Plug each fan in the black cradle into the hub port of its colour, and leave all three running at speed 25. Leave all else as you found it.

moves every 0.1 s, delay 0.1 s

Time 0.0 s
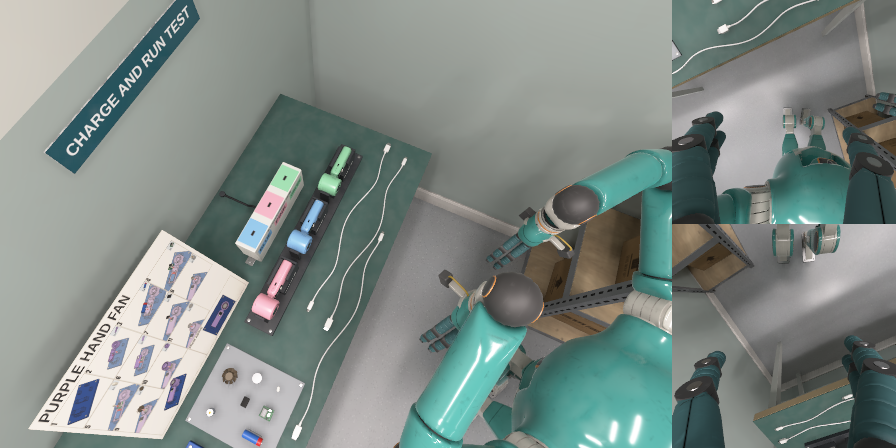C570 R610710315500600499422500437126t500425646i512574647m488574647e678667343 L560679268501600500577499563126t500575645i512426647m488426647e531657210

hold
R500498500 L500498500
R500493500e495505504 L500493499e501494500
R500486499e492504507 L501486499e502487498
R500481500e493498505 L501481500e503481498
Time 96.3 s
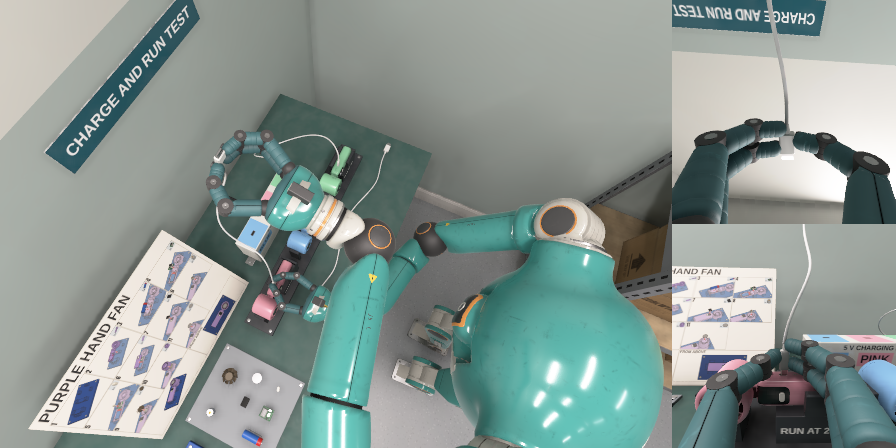C570 R465725295411494545545493589003t500489645i512508647m488510647e565731325 L461602312414471542456500410008t500517629i512494630m488490631e500618214

R501497499
R501499498
R501502499
R500503500
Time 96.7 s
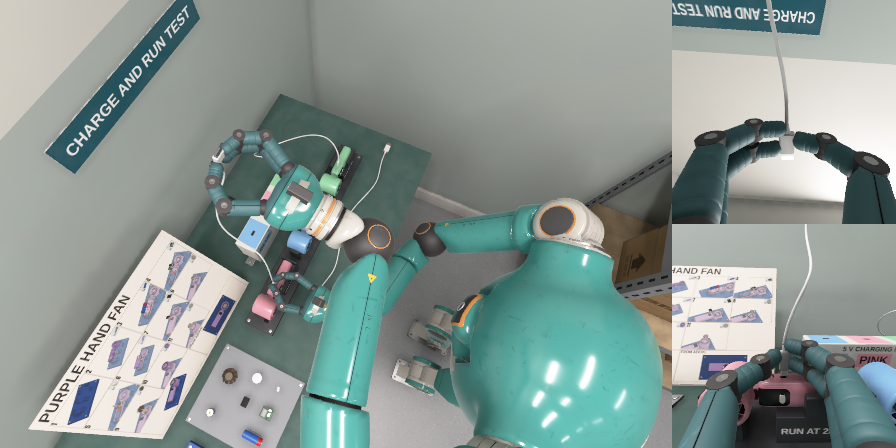C570 R465724294411495545545493589003t500489645i512508647m488510647e565731325 L462601312414471542456500410008t500517629i512494630m488490631e500617214

R500503500
R500504500
R500505500
R500506501
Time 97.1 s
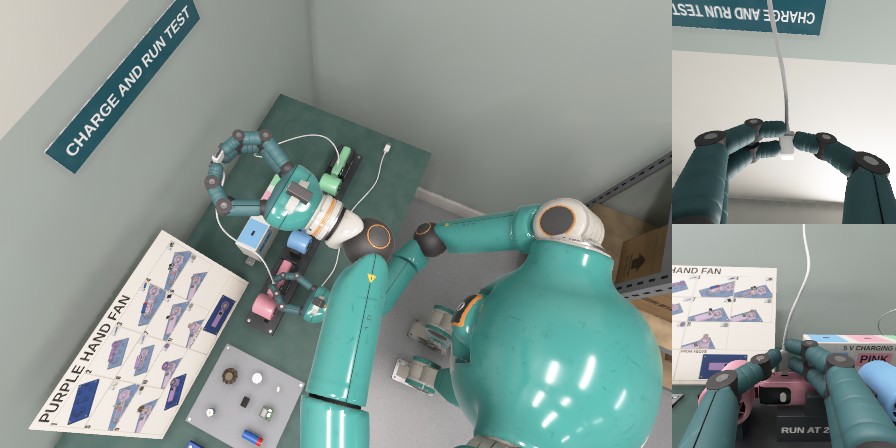C570 R465724294411494545545493589003t500489645i512508647m488510647e566731324 L462601312414471542456500410008t500517629i512494630m488490631e500617214

R500508501
hold
hold
hold
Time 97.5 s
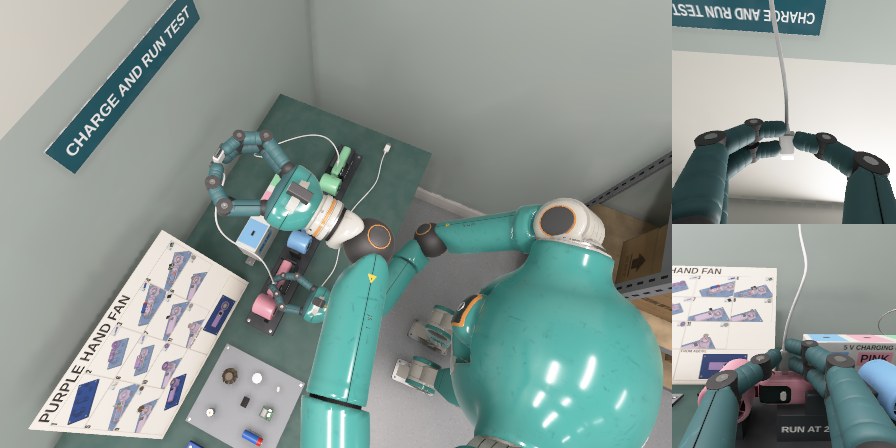C570 R465725294411494545545493589003t500489645i512508647m488510647e566731324 L462601312414471542456500410008t500517629i512494630m488490631e500617214

hold
R500508501
R500510501
R500512501
R499513502e500500502
R499515502
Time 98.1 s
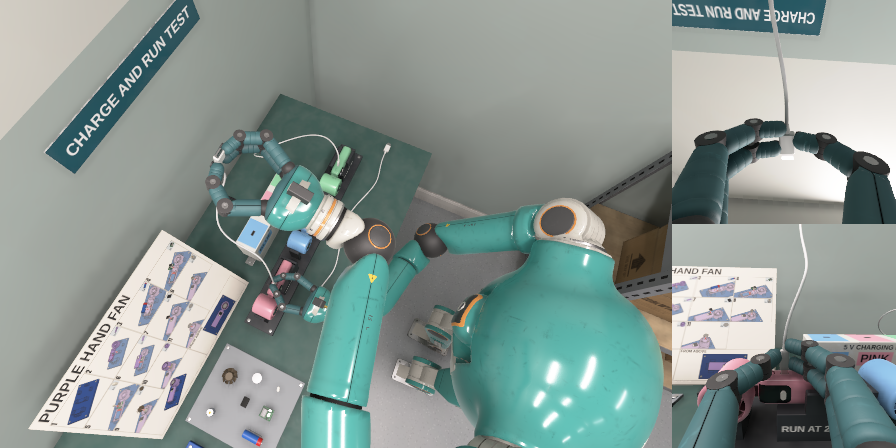C570 R465725294411493545545493589003t500489645i512508647m488511647e565731324 L462601312414471542456500410008t500517629i512494630m488490631e500617214

R499516502
R500516502
hold
hold
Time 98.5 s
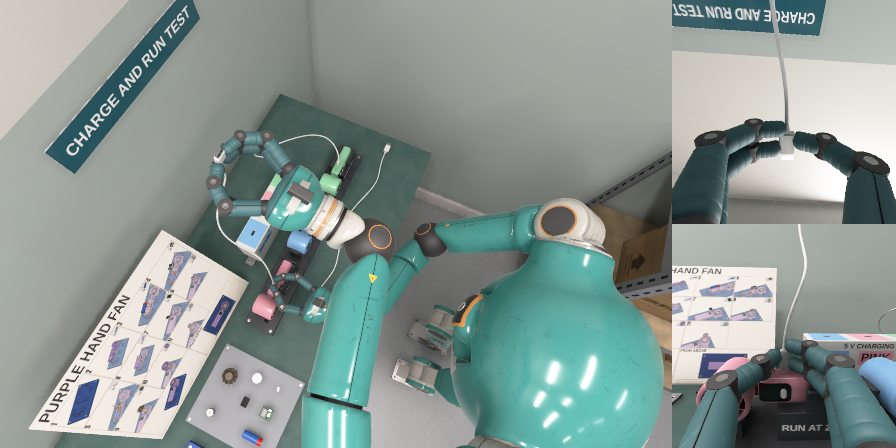C570 R465726294411492545545493589003t500489645i512508647m488510647e566731324 L462601312414471542456500410008t500517629i512494630m488490631e500618214

hold
hold
hold
hold
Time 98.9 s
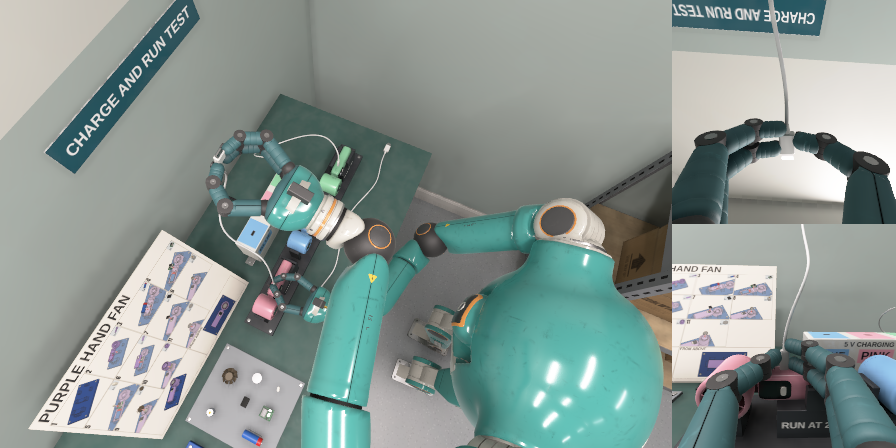C570 R465727294411493545545493589003t500489645i512508647m488510647e566731324 L462601312414471542456500410008t500517629i512494630m488490631e500617214

hold
R500505501t500527485i500477488m500476488
R500499500t500517490i500486492m500485492
R500499500t500500498i500502498m500500498
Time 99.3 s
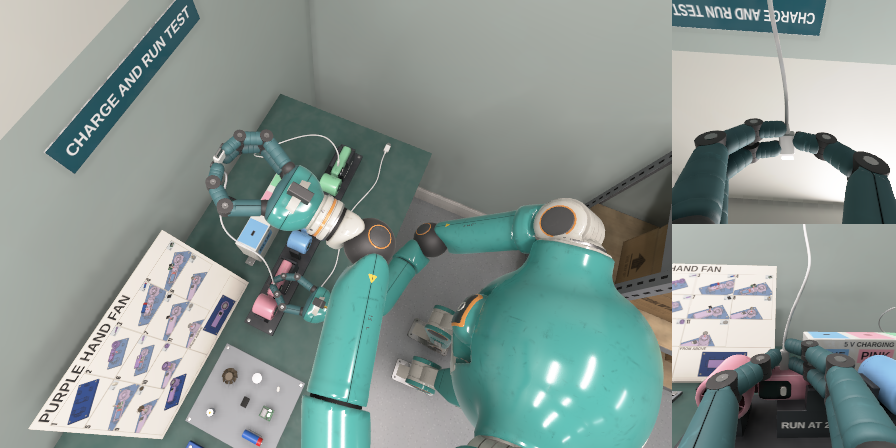C570 R465726294411494545546493589003t500489645i512508647m488510647e566731324 L462601312414471542456500410008t500517629i512494630m488490631e500618214

R500499500t500489500i500512499m500510499
Rt500488501i500514500m500512500
Rt500487502i500513501m500512500
R501499499t500495501i500506501m500506500
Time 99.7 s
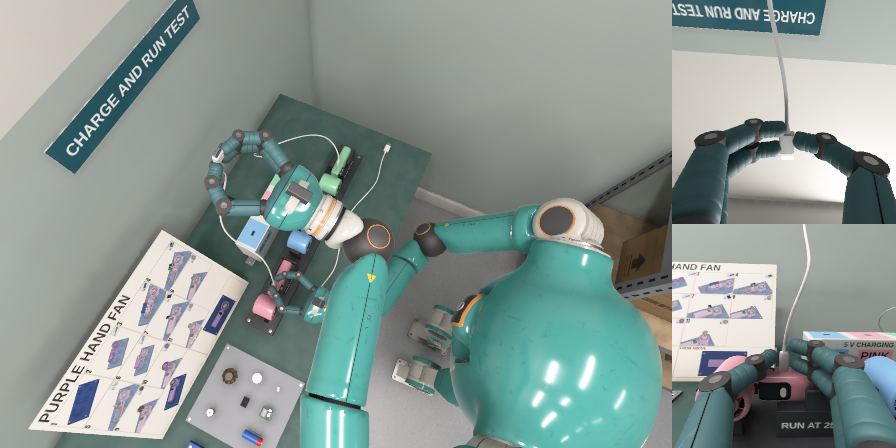C570 R465726294411495545545493589025t500478645i512521646m488521647e565731324 L462601312414471542456500410008t500517629i512494630m488490631e500617214

R503497499i500501500m500501500
hold
R501500500t500501500i500499500
hold
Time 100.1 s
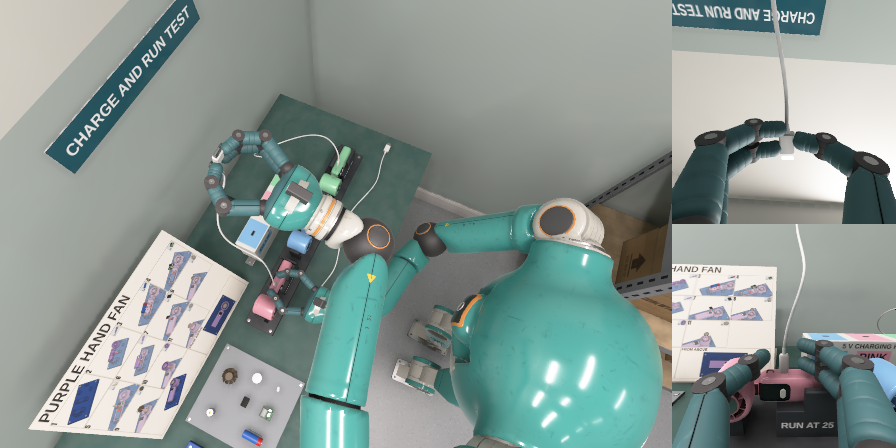C570 R466725294411495545545493589028t500476646i512522646m488522646e566731325 L462601312414471542456500410008t500517629i512494630m488490631e500617214

hold
hold
hold
hold
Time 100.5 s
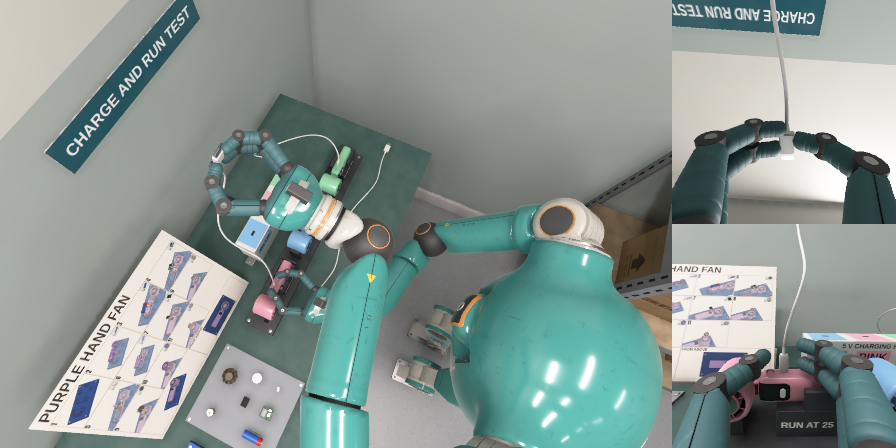C570 R466725294411495545545493589028t500477646i512522647m488522646e566731325 L462601312414471542456500410008t500517629i512494630m488490631e500617214

R505500497 L498509505506501495500
R511500494 L495518511512503489500
R517499492 L492526516517504484500
R521498493e507505503 L491531519522505480500e491521521
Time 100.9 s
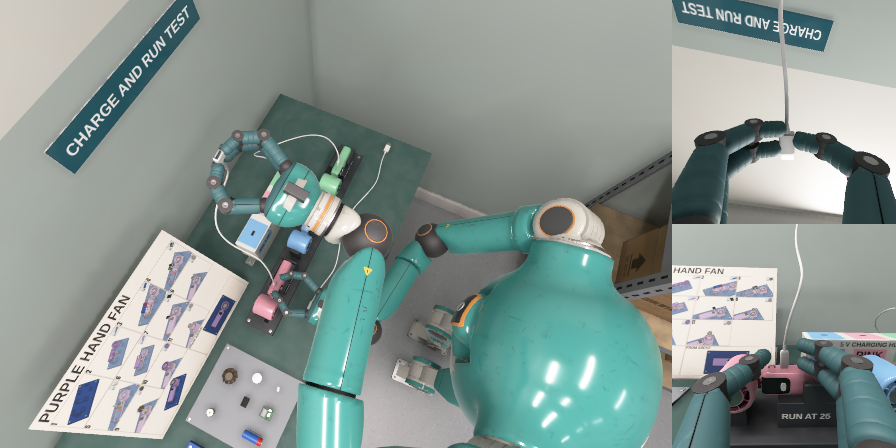C570 R470725292411495545545493589028t500477646i512522647m488522646e568733324 L460608316412477541454521414008t500517629i512494630m488490631e498622219

R524495505500499500500 L491535521525505477500e491524522
R527492522499499500500 L490536522526505477500e491527521
R533492537498499500500 L490538523526504477500
R538492547498498500500e536504550 L490538523526503476500
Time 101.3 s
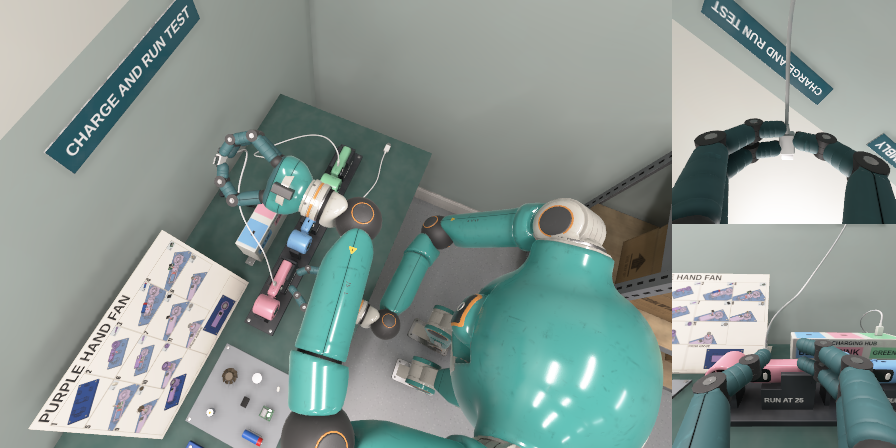C570 R485721302410496543543494590027t500477646i512522647m488522646e576736336 L455627327409494541467571438008t500517629i512494630m488490631e494634229

R537493554499498500500e541496556 L490536523526501477500
R535496558499498500500e546490556 L490537523526499477500
R533499559498498500500e550484555 L490538523527498476500
R532500560498498500500e553476552 L490538522527497476500
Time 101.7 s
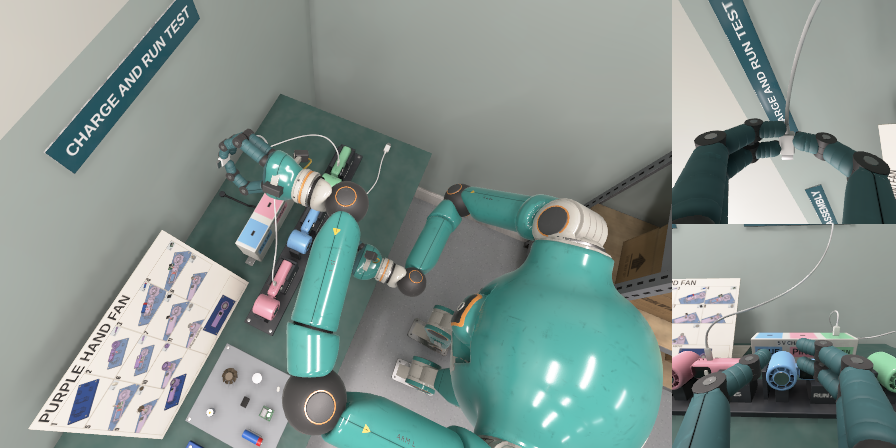C570 R501720328408498540540496592027t500477646i512522647m488522646e596731360 L450644338409510541499596473008t500517629i512494630m488490631e493648239

R531500560498498500500e556468548 L490537520526496477500
R532500559499498500500e557459543 L492537519526496478500
R532500559499498500500e557452538 L494538517527495479500
R531500558498498500500e554446530 L496537515528494480500
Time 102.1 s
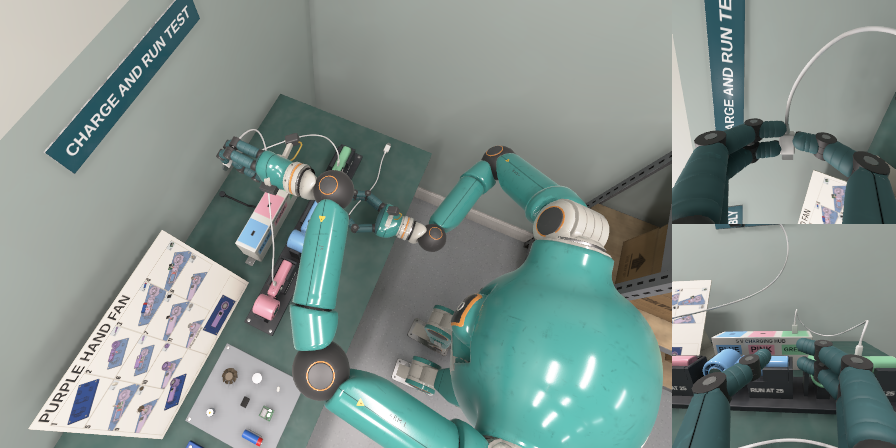C570 R513720351407499537537498593027t500477646i512522647m488522646e621714380 L447658345411522541528596509008t500517629i512494630m488490631e495661248

R528501552 L498539512529492480500
R523500542499499499500 L499538509529491481500
R513501524 L500540508528491482500e507530508
R504500508500500500500 L502539507529490483500e508529506
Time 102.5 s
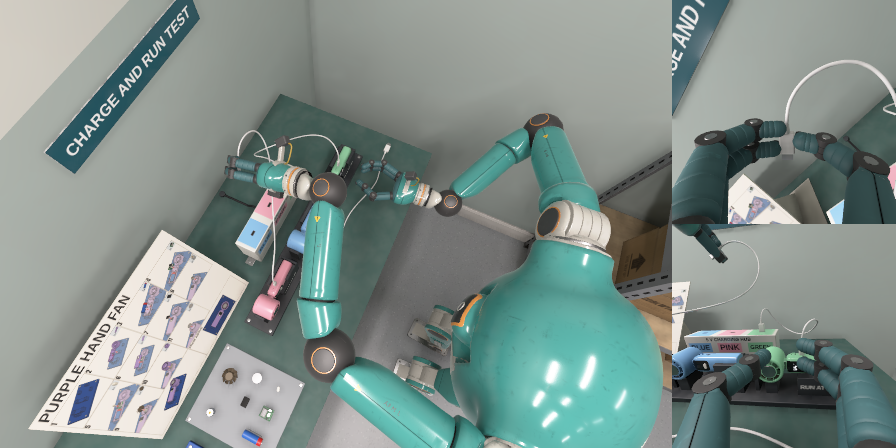C570 R523720368406500535535500594027t500477646i512522647m488522646e637695386 L447676350414530541549570551008t500517629i512494630m488490631e499675252

R500500501 L504543505531490484500e508536502
L506547503531491488500e509543498
R499500500 L510554499531493495500e510552491
L514557495530495503500e514557486
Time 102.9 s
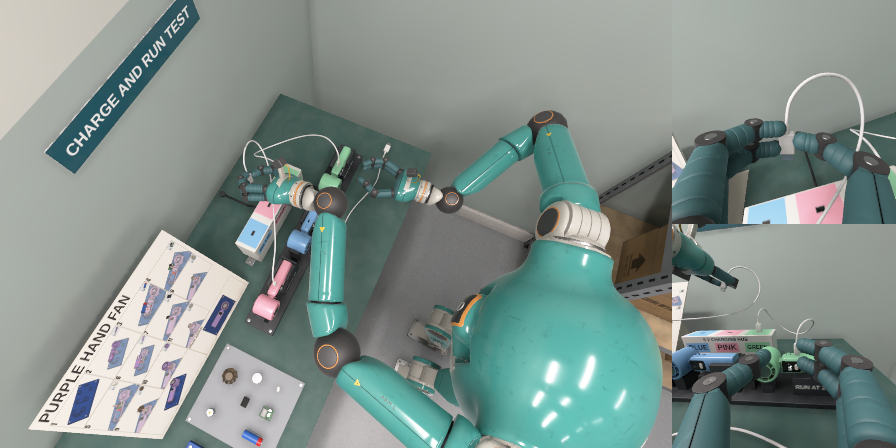C570 R523720369406500535535500594027t500477646i512522647m488522646e637695387 L449696351413525543549530582008t500517629i512494630m488490631e503694252

L515550494525497506500e520554489
L512535495518498507500e523544494
L506519497510498505500e518527498
L502509499504499502500e510514500
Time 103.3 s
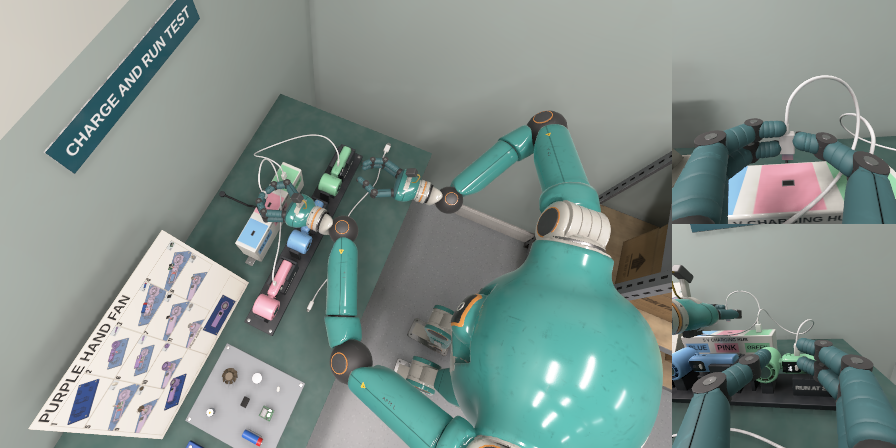C570 R523720369406500535535500594027t500477646i512522647m488522646e636695386 L454713349410505544544509589008t500517629i512494630m488490631e511713248

Le506507500
L500501499
L500500499e505504500
Le506505501
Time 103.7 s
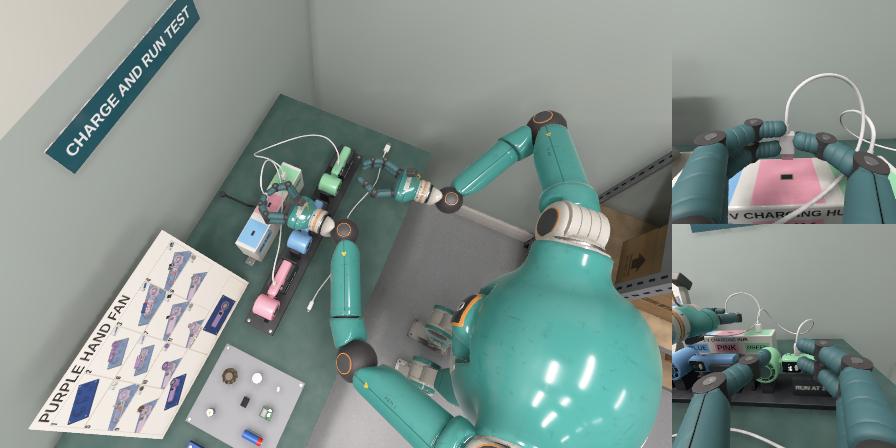C570 R523719369406500535535500594027t500477646i512522647m488522646e636695386 L454713349410504544544509589008t500517629i512494630m488490631e513715248

hold
L500501500
hold
hold
L500509500500499500500e507506501
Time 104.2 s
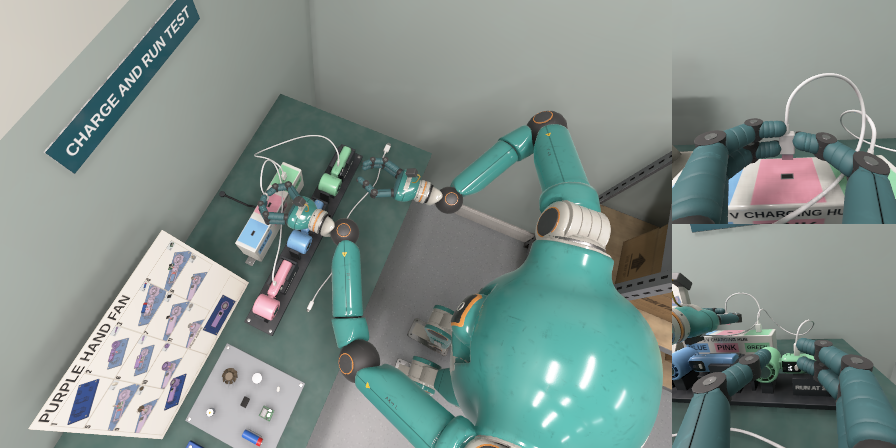C570 R523720369406500535535500594027t500477646i512522647m488522646e636695386 L454713349410504544544509589008t500517629i512494630m488490631e514716249

L501517499499498500500e513511503
L501514499e511510502
L500506500e508505501
Le506504501
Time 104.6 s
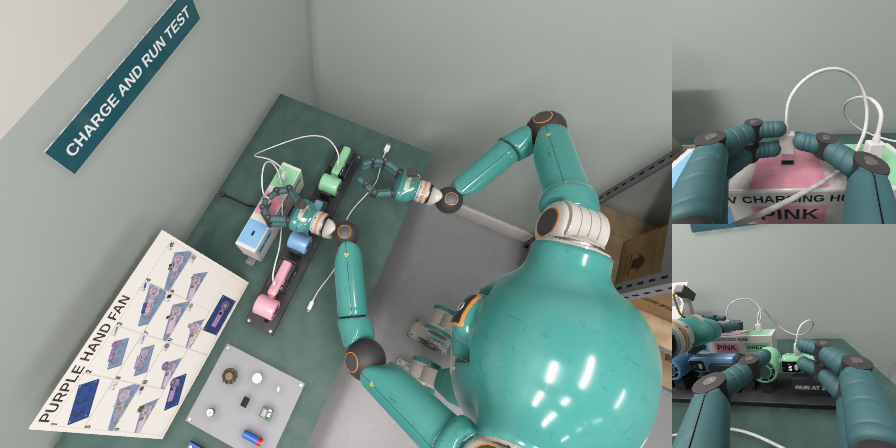C570 R523720369406500535535500594027t500477646i512522647m488522646e636695387 L455719349410505543543510590008t500517629i512494630m488490631e519719250

hold
hold
hold
hold
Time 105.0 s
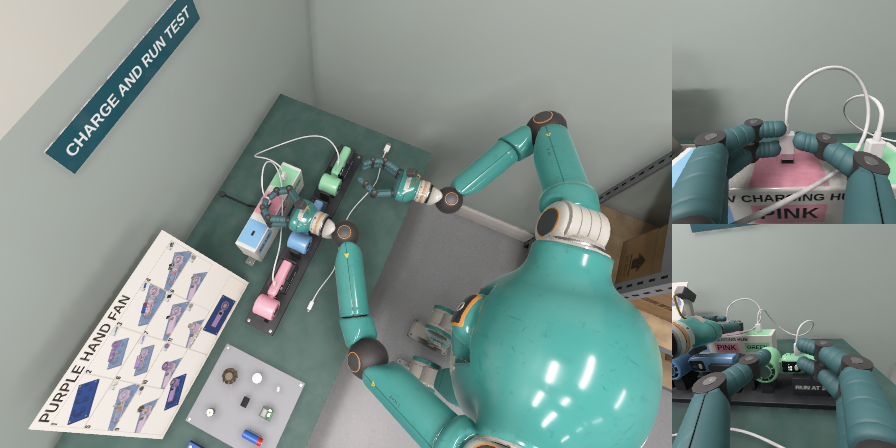C570 R523720369406500535535500594027t500477646i512522647m488522646e636695386 L455719349410505543543510590008t500517629i512494630m488490631e520720250

hold
L500501500
L500502500
L500503500
L500504500
L500505500
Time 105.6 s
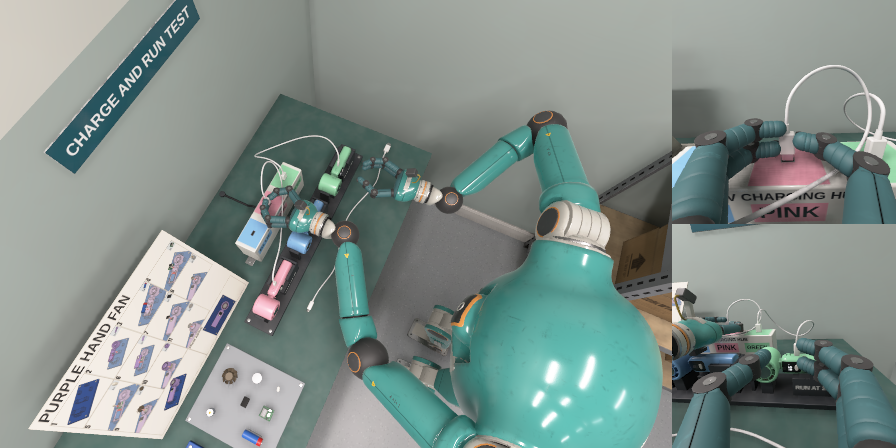C570 R523720369406500535535500594027t500477646i512522647m488522646e636695386 L455720349410505543543510590008t500517629i512494630m488490631e520720250

L500505500
L500505500
hold
hold
hold
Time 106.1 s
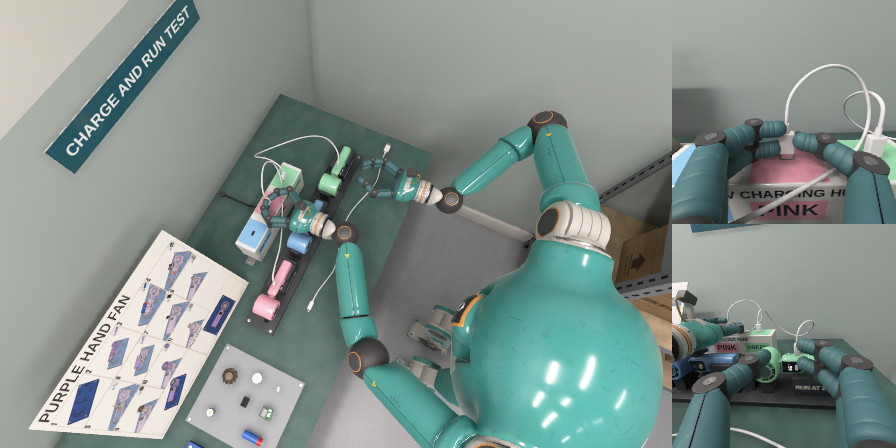C570 R523720369406500535535500594027t500477646i512522647m488522646e636695386 L455720349410504543543509590008t500517629i512494630m488490631e520720250

L500506500e505504501
L499509499e508505501
L499511499e508505501
L499512499e507505501
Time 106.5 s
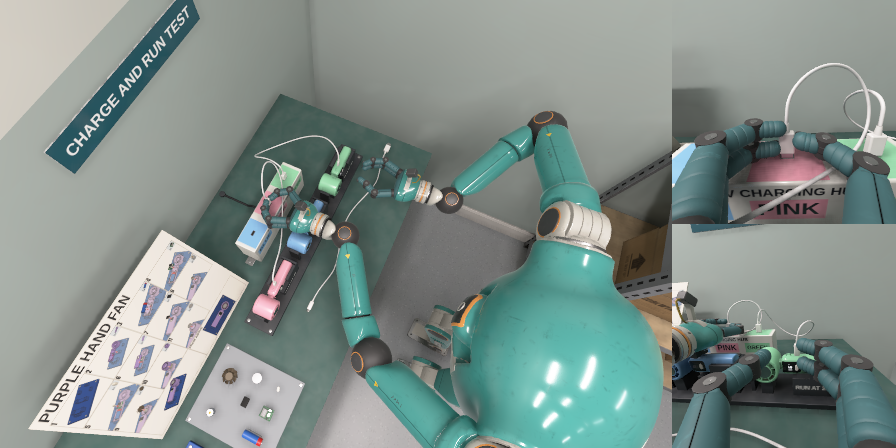C570 R523719368406500535535500594027t500477646i512522647m488522646e637695386 L455720349410504543543509590008t500517629i512494630m488490631e522721250

L499514499e505505500
L499515500e503503500
L499515500
hold
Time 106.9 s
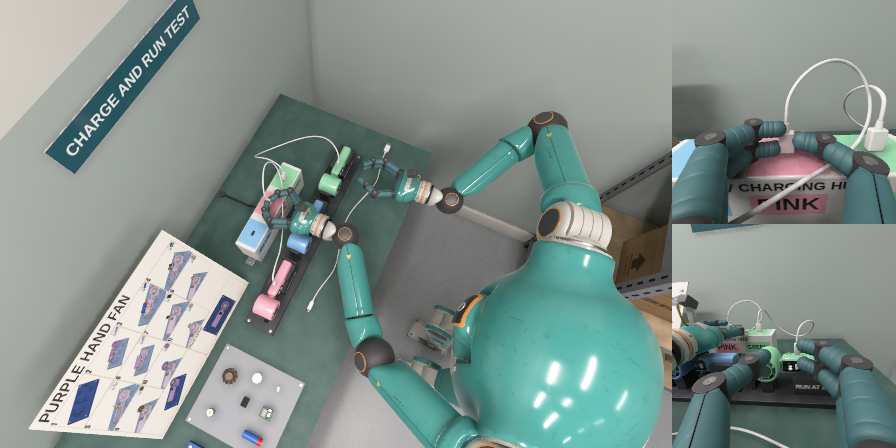C570 R523720368406500535535500594027t500477646i512522647m488522646e636695386 L455722349410504543543509590008t500517629i512494630m488490631e523722251

hold
L498506500t500489495m500510495
L498502500t500493496i500503497m500505496
L498501500t500499499i500493500m500497499
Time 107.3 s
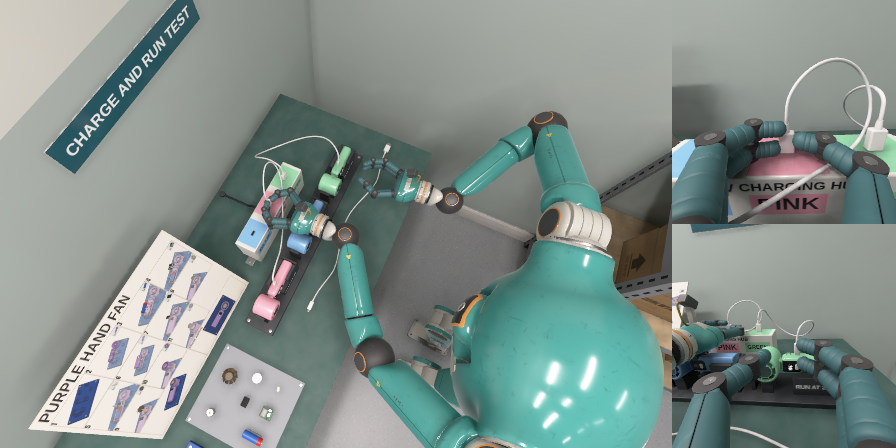C570 R523720368406500535535500594027t500477646i512522647m488522646e636695386 L455722349410504543543509590008t500517629i512494630m488490631e523722250

Lt500504500i500487501m500491499
Lt500505501i500486501m500490500
R500500500 L499500499t500505501i500487501m500491500
L501494499504500498500i500495500m500493500
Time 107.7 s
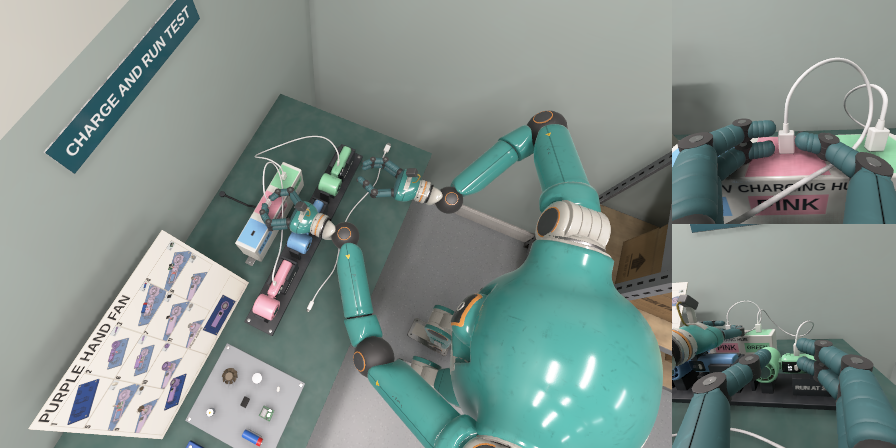C570 R523719369406500535535500594027t500477646i512522647m488522646e636695386 L455722349410505543543509590025t500521630i512479631m488480631e523722250

L503489499507500497500t500501500i500499500m500497500
L503491499506499498500t500499499m500501500
L502496500503499499500
Lt500499500
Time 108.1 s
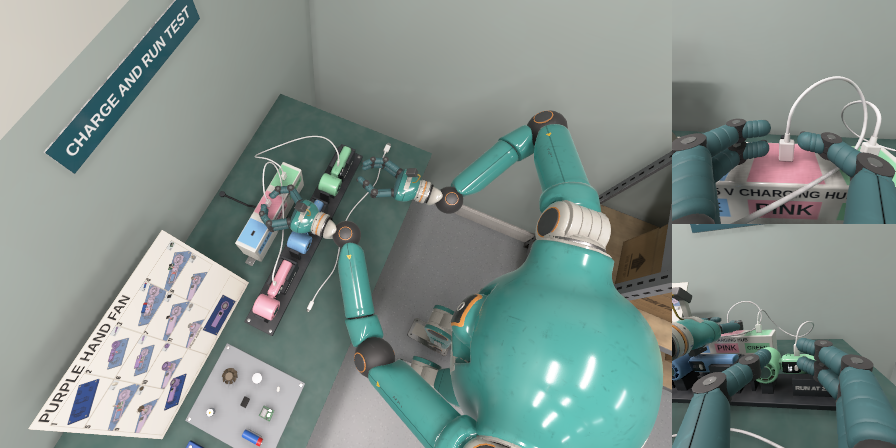C570 R523719369406500535535500594027t500477646i512522647m488522646e637695386 L456718348409504542542501591025t500521629i512479630m488479630e524723250

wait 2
Rt500498501i500503501m500502501
Rt500485504i500515504m500515504
Rt500469505i500531504m500530504
Rt500455500i500545500m500544500
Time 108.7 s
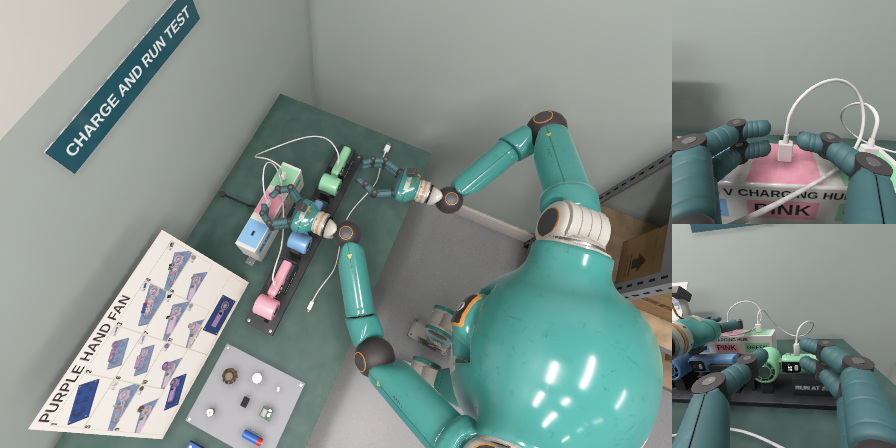C570 R523720369406500535535500594066t500457651i512541651m488541651e637695386 L456718349409504542542501591024t500521630i512480630m488480630e524723251

Rt500461496i500536497m500540496
Rt500474494i500526495
Rm500512497
Ri500506498
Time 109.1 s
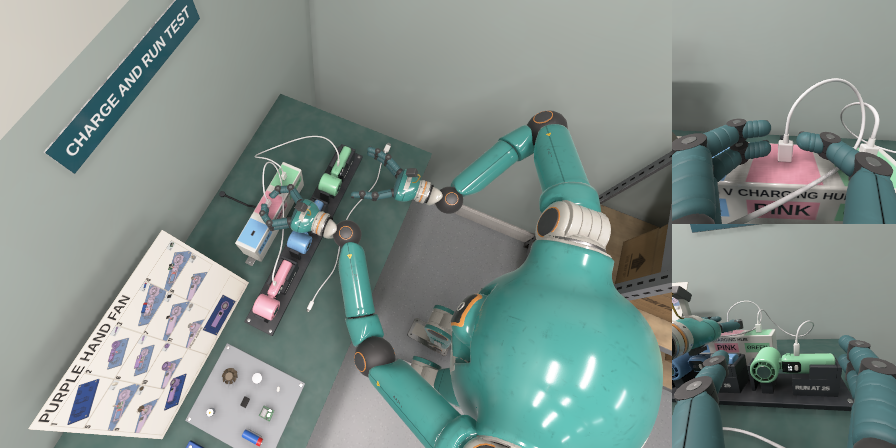C570 R523720369406500535535500594126t500426646i512572647m488573647e637695386 L456718349409504542542501591024t500521630i512480630m488480630e524723251

Rt500499500
hold
Rt500510500i500492500m500491500 L503500498t500502500i500499500m500499500
Rt500513500i500488500m500488500 L508498496
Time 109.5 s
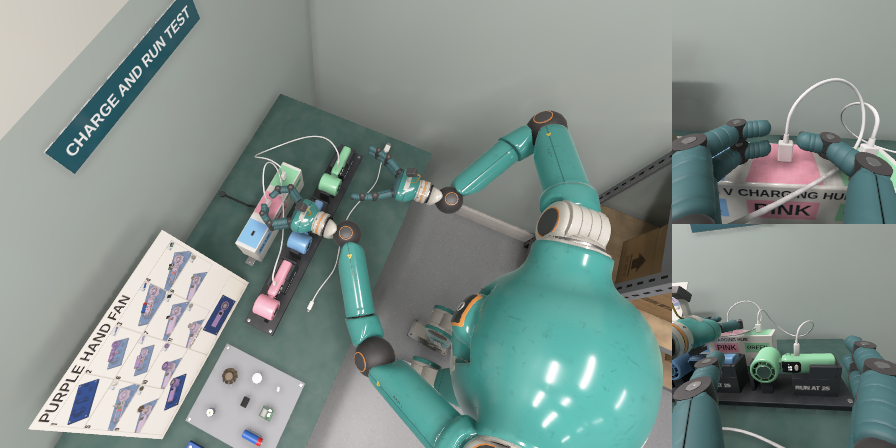C570 R523720369406500535535500594123t500429646i512570647m488569647e637695386 L457718348410504542542501591025t500522630i512479630m488480630e524723250

Ri500488500m500489500 L514496493
Rt500509499i500489499m500490499 L520492490m500499500
Rt500507500i500489500m500489500 L523488488e504512489
Rt500506500i500488500m500489500 L525484487501501500500e503511489
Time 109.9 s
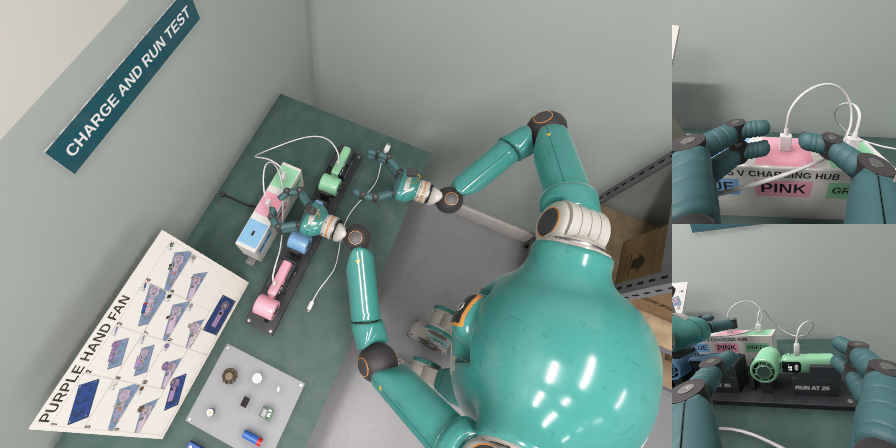C570 R523720369406500535535500594099t500440645i512557646m488557647e637695386 L465715344410504543543501590027t500523630i512479631m488479631e526728246

R497497496502496500500t500506500i500488500m500488500 L530481484e507513489
R493492489505490499500t500507500i500488497m500489498 L540477479e512514489
R490488481509483498500t500507500i500488492m500489494 L548480475500501501500e516517487
R488485474514477497500t500508500i500487486m500488488 L552488473e520519485
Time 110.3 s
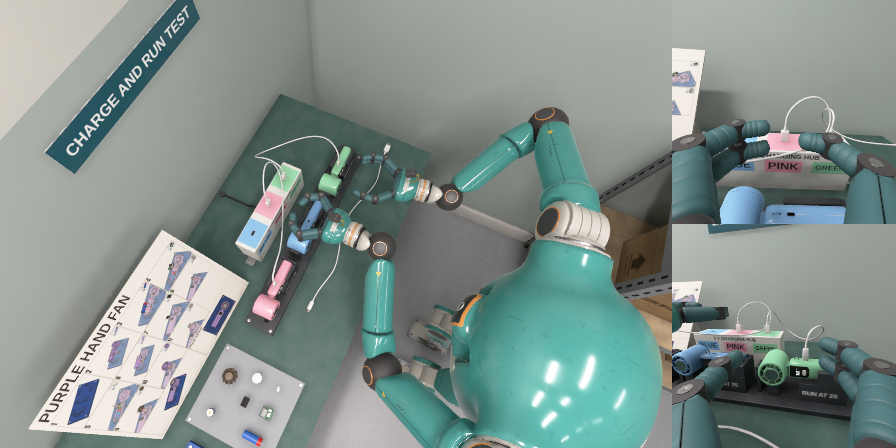C570 R519716362401499516516489598074t500449646i512539642m488541643e636690388 L485705334411504545545501589027t500523630i512479631m488478631e531734241

R489487471517474494500t500508498i500488487m500488486 L542498465501501501500e517521476
R493490472518474493500t500509494i500489491m500489489 L523504454501501501500e508521461
R496495476518476492500t500509491i500490496m500490494 L502508446501501501500e499519449
R498499481519478490500t500510488i500492499m500491498 L485510443501501501500e492514441
